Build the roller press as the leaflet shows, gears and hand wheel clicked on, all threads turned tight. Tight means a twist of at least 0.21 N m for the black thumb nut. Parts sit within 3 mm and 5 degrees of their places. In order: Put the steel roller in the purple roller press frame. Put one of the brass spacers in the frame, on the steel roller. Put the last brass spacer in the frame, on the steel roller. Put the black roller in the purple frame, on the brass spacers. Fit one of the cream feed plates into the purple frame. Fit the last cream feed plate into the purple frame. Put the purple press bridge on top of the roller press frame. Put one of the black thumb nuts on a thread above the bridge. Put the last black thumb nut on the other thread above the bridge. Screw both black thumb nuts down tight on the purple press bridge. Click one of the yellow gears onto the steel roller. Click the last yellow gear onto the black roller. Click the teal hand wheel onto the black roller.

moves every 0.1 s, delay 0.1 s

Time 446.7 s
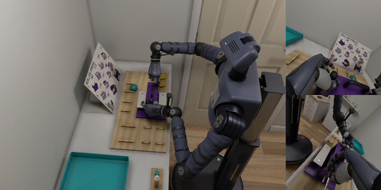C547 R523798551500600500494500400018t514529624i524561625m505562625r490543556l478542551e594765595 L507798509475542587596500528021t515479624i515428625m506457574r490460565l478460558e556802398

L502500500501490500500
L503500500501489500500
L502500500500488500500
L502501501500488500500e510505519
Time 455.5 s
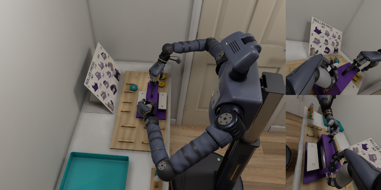C547 R523798551500600500432500427045t511513624i524572625m506573625r490540566l478540559e610760600 L508799509539541582590501457000t515465622i522456618m507455563r490457556l478458551e526767381

R498500500 Lt505478492i500508497
R498498500500498500500 Lt506476491i501509496
R498498501500496500500 Lt505475491
R498499501500492500500 L493507498
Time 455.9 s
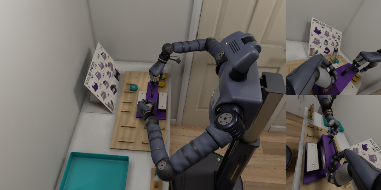C547 R523797551499600500433499426036t515521624i524572625m506572625r490540566l478539559e610760600 L509798509539541583590501457000t511465623i519457620m507455563r490457556l478458551e526767381

R498500500499488500500 Lt507474490i502510495
R498500500499485500500
R499501501499482501500
R499501501498481501500
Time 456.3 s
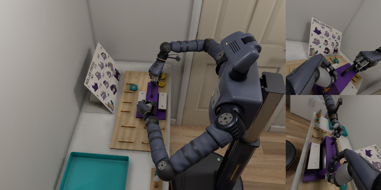C547 R523796551499600499446499416036t515521624i524572625m506572625r490540566l478539559e607762599 L508797509539541583590501457000t511465623i519458620m507455563r490457556l478458551e526767381

R498501500498482500500 L494507499
R498500500499482500500
R498501500499482500500
R498502501498482500500
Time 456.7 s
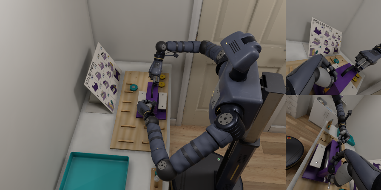C547 R523797551498600496468496405036t515521624i524572625m506572625r490540566l478539559e601764597 L508797509539541583590500457000t511465624i519458620m507455563r490457556l478458551e526767381

R498502501499482500500
R498502501499484499500
R498503501499486499500
R498503500499490500500
